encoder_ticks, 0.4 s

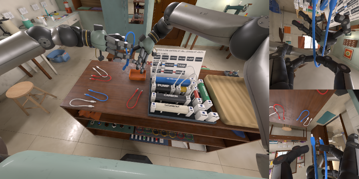R joints 108 10 -110 57 -50 70 -46, 597 74 1153, -38 68 -62, -87 -49 0, 24, tips 0 -22 129, 23 96 134, 0 20 130, -23 101 130. L joints 89 66 -79 113 -19 31 -1, 563 84 1267, 23 -96 -17, 97 23 -1, 2, tips 0 12 130, 23 -77 145, 0 -7 131, -23 -78 145. Torso joints 753. Base. Head 6 50. Camera 132 9 1475, 63 6 -77, 10 -100 0
3273,2165,799,2691,1481,2848,1525,24,0,-22,129,23,96,134,0,20,130,-23,101,130,3061,2800,1153,3329,1832,2398,2036,2,0,12,130,23,-77,145,0,-7,131,-23,-78,145,753,0,0,2048,2112,2622

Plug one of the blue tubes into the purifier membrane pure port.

3256,2140,823,2689,1501,2836,1526,24,0,-22,128,23,101,130,0,20,131,-23,103,129,3061,2800,1153,3329,1832,2398,2036,0,0,4,124,23,-78,145,0,6,123,-23,-78,145,753,0,0,2048,2112,2622
